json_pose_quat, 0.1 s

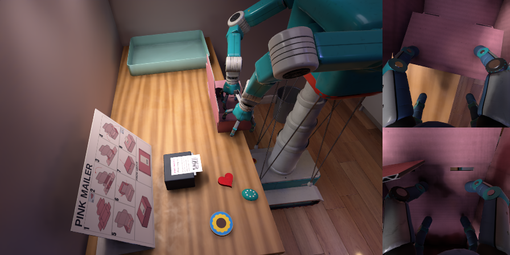R 369 -77 18, 1 10 -99, -70 71 7, 80, tips 0 -47 123, 47 0 122, 0 47 123, -47 0 123. L 382 113 69, 13 -18 -98, -55 -83 8, 114, tips 0 64 123, 63 0 123, 0 -63 123, -64 0 123. Base. Camera 605 751 795, -2 -66 -75, -99 9 -6
{"right": {"position": [0.369, -0.077, 0.018], "rotation": [0.024, -0.378, 0.924, 0.045], "gripper": 0.080, "thumb": [0.000, -0.047, 0.123], "index": [0.047, 0.000, 0.122], "middle": [0.000, 0.047, 0.123], "ring": [-0.047, 0.000, 0.123]}, "left": {"position": [0.382, 0.113, 0.069], "rotation": [0.066, 0.953, -0.284, 0.089], "gripper": 0.114, "thumb": [0.000, 0.064, 0.123], "index": [0.063, 0.000, 0.123], "middle": [0.000, -0.063, 0.123], "ring": [-0.064, 0.000, 0.123]}, "base": [0.000, 0.000, 0.000]}

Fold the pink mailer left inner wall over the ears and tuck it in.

{"right": {"position": [0.369, -0.078, 0.006], "rotation": [0.028, -0.379, 0.923, 0.056], "thumb": [0.000, -0.046, 0.124], "index": [0.046, 0.000, 0.124], "ring": [-0.047, 0.000, 0.124]}, "left": {"position": [0.390, 0.106, 0.065], "rotation": [0.082, 0.931, -0.352, 0.053], "gripper": 0.112, "thumb": [0.000, 0.062, 0.123]}}
